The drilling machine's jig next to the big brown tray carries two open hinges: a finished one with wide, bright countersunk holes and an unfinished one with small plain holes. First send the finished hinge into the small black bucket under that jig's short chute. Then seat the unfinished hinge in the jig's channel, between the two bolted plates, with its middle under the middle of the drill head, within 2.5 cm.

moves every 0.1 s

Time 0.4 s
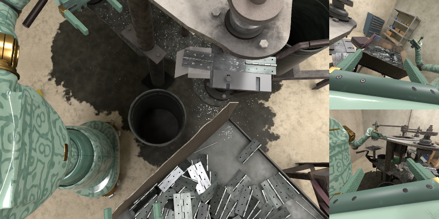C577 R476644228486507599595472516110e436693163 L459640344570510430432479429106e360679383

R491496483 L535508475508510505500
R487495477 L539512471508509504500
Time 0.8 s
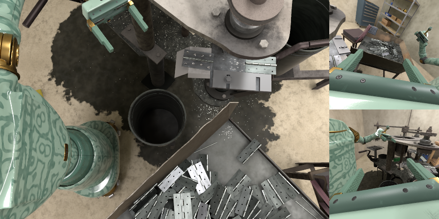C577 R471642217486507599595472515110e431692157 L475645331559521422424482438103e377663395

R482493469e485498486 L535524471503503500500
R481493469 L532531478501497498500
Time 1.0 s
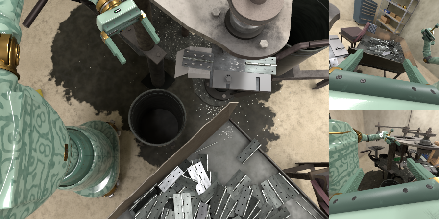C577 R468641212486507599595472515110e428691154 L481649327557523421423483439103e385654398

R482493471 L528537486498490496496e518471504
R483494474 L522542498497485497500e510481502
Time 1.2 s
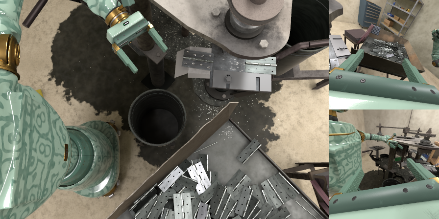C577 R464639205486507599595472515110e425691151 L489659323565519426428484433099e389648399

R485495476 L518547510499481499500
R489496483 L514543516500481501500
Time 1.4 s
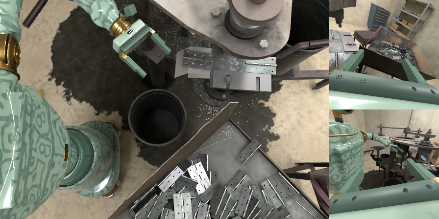C577 R461639200486507599595472515110e422690148 L492669326574519435437484424099e391646399

R493497489 L511538516500483502500
R496498493 L510534515500485502496
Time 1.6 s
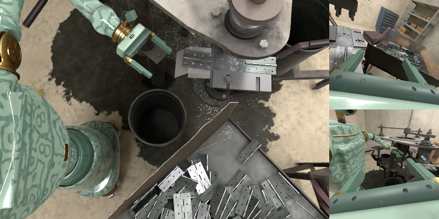C577 R460638198486507599595472516110e421689147 L494675328579519442444483419099e392647399

L510533514502485504500
L509533513505484507500
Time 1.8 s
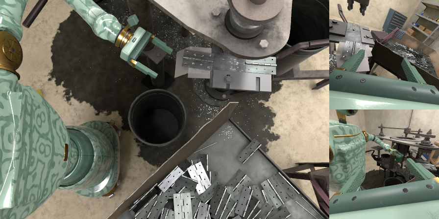C577 R460638197486507599595472516110e421689146 L497683332586522453456482412095e393650398

R499500500 L508528512508485509500
L505524512510488511497
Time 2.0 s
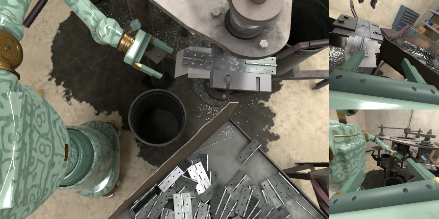C577 R460638197486507599595472516110e421689146 L499688334588530464467485407092e395652398

L502518512510490513500
L500514512511492514500
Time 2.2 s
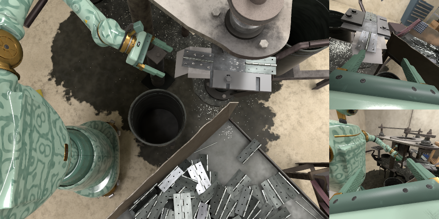C577 R460638197486507599595472516110e421689146 L500691336588538470473488404092e397653398

L498510512511493514500
L497508512511495515496
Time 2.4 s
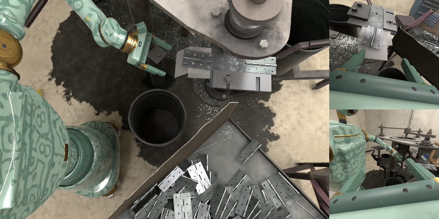C577 R460638197486507599595472516110e421689146 L500693339584551480480494402088e399653397

L496506511509496513500
L496504509507498511500
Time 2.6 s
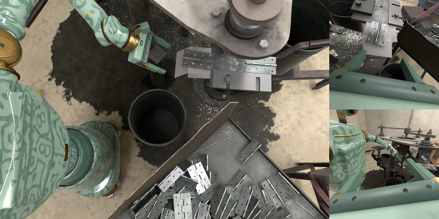C577 R460638197486507599595472516110e421689146 L499695341579559485483499402088e401653397

L497502505504499507500
hold
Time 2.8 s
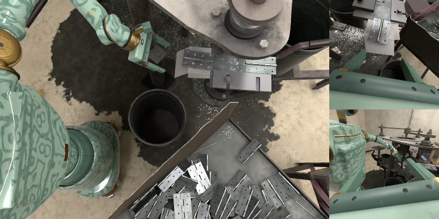C577 R460638197486507599595472516110e421689146 L499695342577563487483500401088e402653397

hold
hold
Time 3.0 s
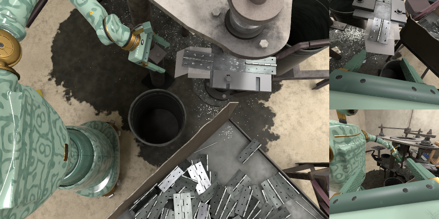C577 R460638197486507599595472516110e421689146 L499695342577563487483500401088e402653397

L509502503
L520506506500499499500
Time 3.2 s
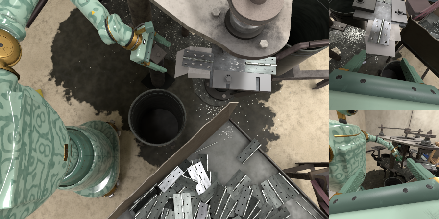C577 R460638197486507599595472516110e421689146 L501696343577563487483500401088e403654397

L528509508499499499500
L532511508499500499500
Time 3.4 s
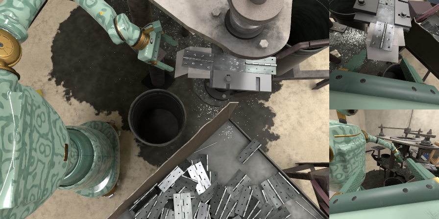C577 R460638197486507599595472516110e421689146 L508698345577562487484499401088e406657395

L528510505
L522510501
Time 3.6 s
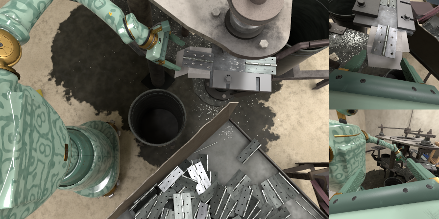C577 R460638197486507599595472516110e421689146 L513700346577562487484499401088e409660394

L516508499
L512507498
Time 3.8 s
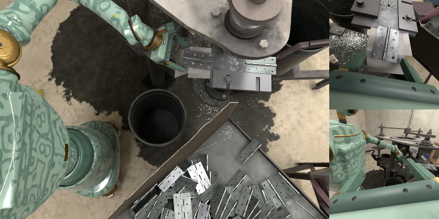C577 R460638197486507599595472516110e421689146 L516702346577562487484499401088e412662392

L506504499
hold
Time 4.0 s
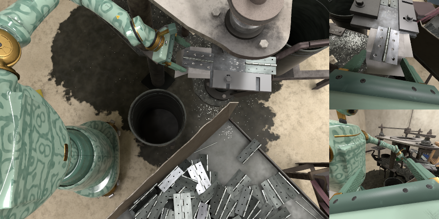C577 R460638197486507599595472516110e421689146 L518702346578562487484500401088e413663391

hold
L501500500500501500494
hold
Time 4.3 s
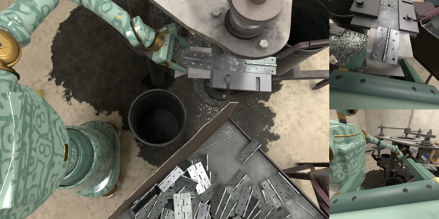C577 R460638197486507599595472516110e421689146 L518702346578562487484500401083e413663391

L501500499499500500494
hold
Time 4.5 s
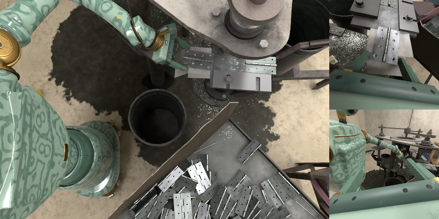C577 R460638197486507599595472516110e421689146 L518702346577562487484500401077e413663391

L500500499500500499494
hold
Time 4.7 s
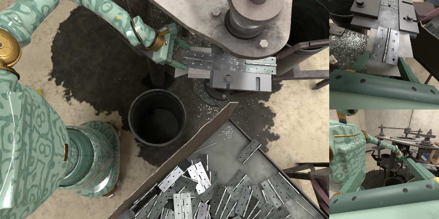C577 R460638197486507599595472516110e421689146 L518702346578562487484500401071e413663391

L500500500500501500494
hold
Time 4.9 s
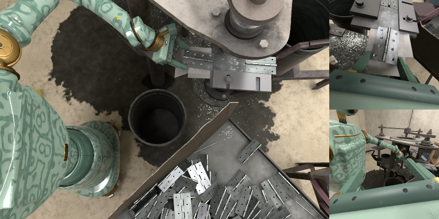C577 R460638197486507599595472516110e421689146 L518702346578561487484500401065e413663391

L500500499499500500494
hold
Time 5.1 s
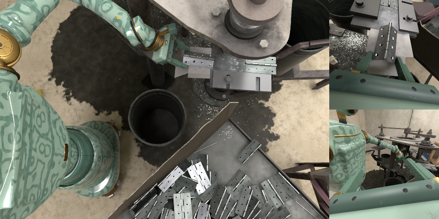C577 R460638197486507599595472516110e421689146 L518702346578561487484500401059e413663391

L500500499500500500494
hold
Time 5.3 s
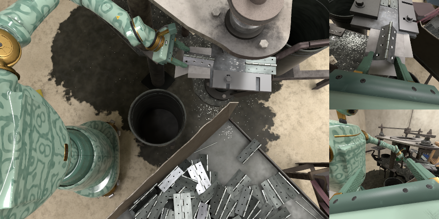C577 R460638197486507599595472516110e421689146 L518702346578561487484500401053e413663391

L500500500500501500494
hold
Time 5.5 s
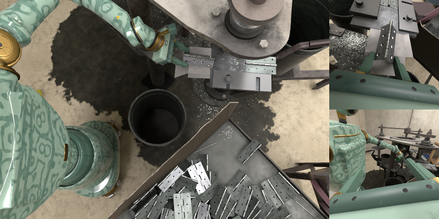C577 R460638197486507599595472516110e421689146 L518702346578562487484500401047e413663391

L500500500500500500494
hold
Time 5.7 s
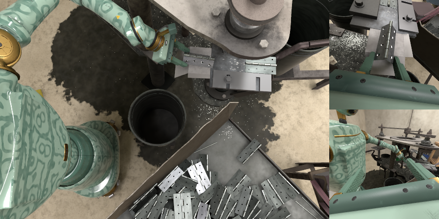C577 R460638197486507599595472516110e421689146 L518702346578561487484500401046e413663391

hold
hold
L499497500500500500494
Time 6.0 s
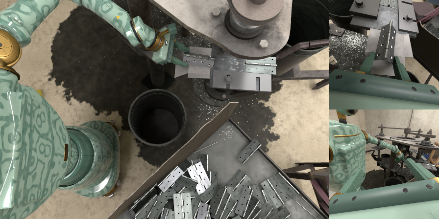C577 R460638197486507599595472516110e421689146 L518702346578561487484500401046e413663391

L498494499
L496490496
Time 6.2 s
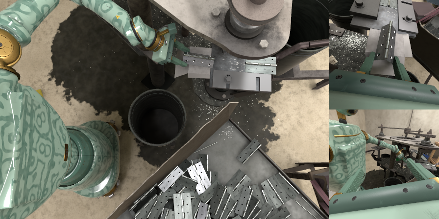C577 R460638197486507599595472516110e421689146 L518702346578562487484500401046e413663391

L494489495
L495493496
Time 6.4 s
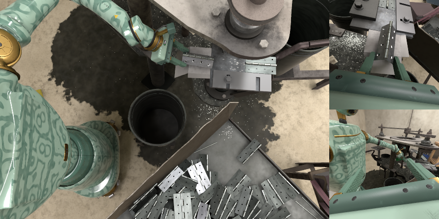C577 R460638197486507599595472516110e421689146 L516699344578562487484500401046e413662392

hold
L499499500
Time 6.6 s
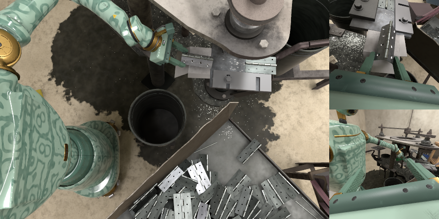C577 R460638197486507599595472516110e421689146 L516699344578562487484500401046e413662392

hold
L499498499
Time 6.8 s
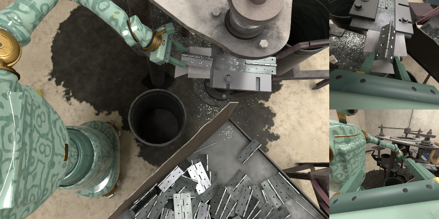C577 R460638197486507599595472516110e421689146 L516699344578562487484500401046e413662392

L497495491
L495491480500500501500
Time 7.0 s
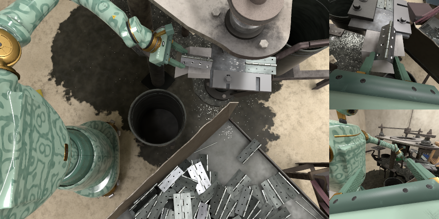C577 R460638197486507599595472516110e421689146 L515698341577562487484500401046e413662392

L492486469500499503500
L489483462500498505500
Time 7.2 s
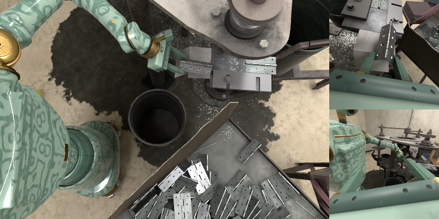C577 R460638197486507599595472516110e421689146 L513695334576564488485499401046e416663390

L486484458500497508500
L485488456500495511500
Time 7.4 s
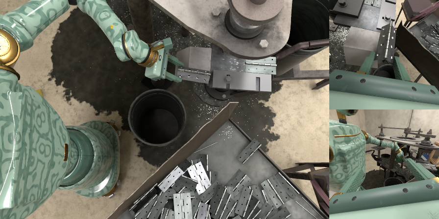C577 R460638197486507599595472516110e421689146 L511692327573568489487498401046e422665387

L485498458501492513500
L486509462501490514500
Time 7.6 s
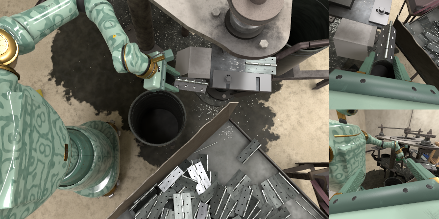C577 R460638197486507599595472516110e421689146 L508692316565576494494497400046e431666381

L487522469501488513500
L488530476502488513500
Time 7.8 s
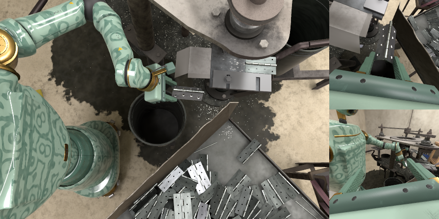C577 R460638197486507599595472516110e421689146 L505698309557582500504497400046e438668374

L488537481501487513500
L488540485500487513500
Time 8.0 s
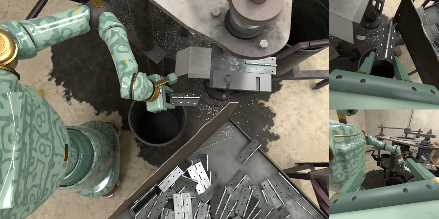C577 R460638197486507599595472516110e421689146 L503706306548588505514498401046e443671368

L487542487499488513500
L487543488499488513500
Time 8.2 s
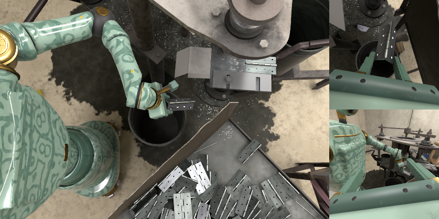C577 R460638197486507599595472516110e421689146 L500716303538592508523499403046e444674363

L486544490498488513500
L486544491497488512500
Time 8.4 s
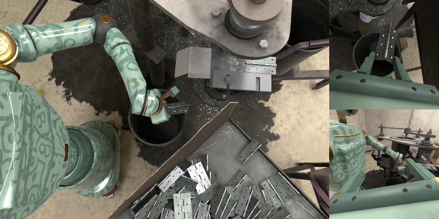C577 R460638197486507599595472516110e421689146 L499723301531595509529500404046e445677359

L486545492496487512500
L486546493496486511500
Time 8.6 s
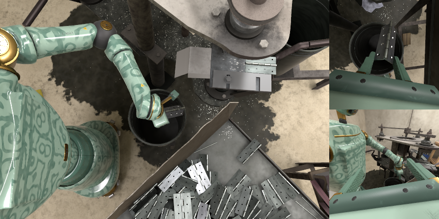C577 R460638197486507599595472516110e421689146 L495735299519598508541500409046e445681356

L487546494495486509500
L488546496495485508500
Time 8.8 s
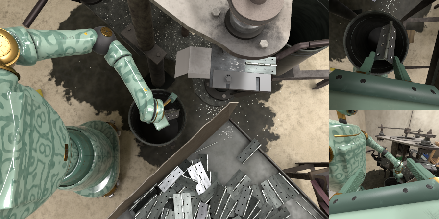C577 R460638197486507599595472516110e421689146 L493746297511599506550500414046e443685353

L490546498496484506500
L491547498496483505500
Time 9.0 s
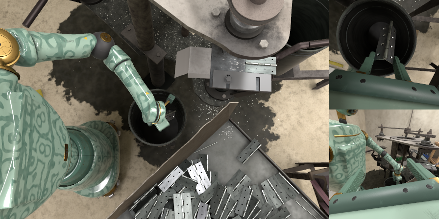C577 R460638197486507599595472516110e421689146 L491753297507600505558500418046e441689350

L493549499497483503500
L494549500498484502500
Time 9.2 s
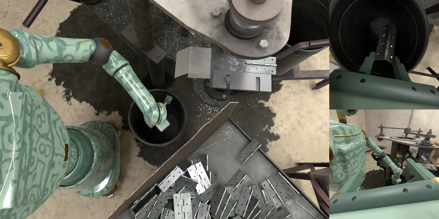C577 R460638197486507599595472516110e421689146 L490767297502600502570500429046e439693347

L496547500498487501500
L498542500499490500500
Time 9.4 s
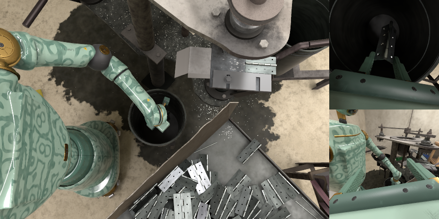C577 R460638197486507599595472516110e421689146 L489777297501600501576500435046e437696343

L500533499500494500500
L500524499500497499500
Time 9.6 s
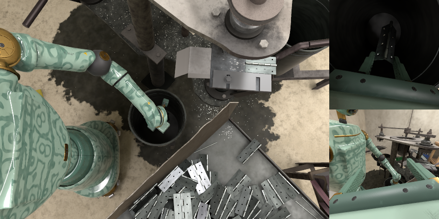C577 R460638197486507599595472516110e421689146 L489783297501600501578500438046e437699339

L501513499
hold
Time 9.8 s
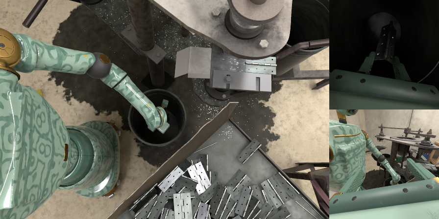C577 R460638197486507599595472516110e421689146 L489786297501600501579499438046e436699337

L500499500500500500500
hold
hold
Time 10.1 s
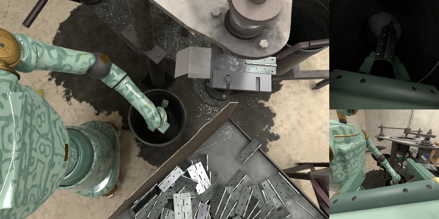C577 R460638197486507599595472516110e421689146 L489786297501600501579500438046e436699336

Le508493502
Le514486504
